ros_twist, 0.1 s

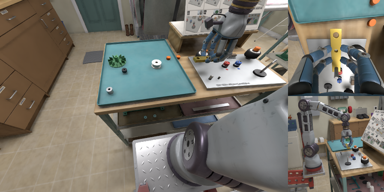R 641 -158 80, 0 1 -100, 100 -5 0, 20, tips 18 -17 146, 18 18 146, -18 18 146, -18 -18 146. Base. Camera 318 179 317, 57 -9 -81, -16 -99 0

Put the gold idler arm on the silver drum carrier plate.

twist: {linear: {x: -0.108, y: -0.149, z: -0.041}, angular: {x: 0.00, y: 0.00, z: 0.00}}
gripper: {position: 0.005}
thumb: {thumb_x: 0.000, thumb_y: 0.000, thumb_z: 0.000}
index: {index_x: 0.000, index_y: 0.000, index_z: 0.000}
middle: {middle_x: 0.000, middle_y: 0.000, middle_z: 0.000}
ring: {ring_x: 0.000, ring_y: 0.000, ring_z: 0.000}
cmd_vel: {linear: {x: 0.000, y: 0.000}, angular: {z: 0.00}}
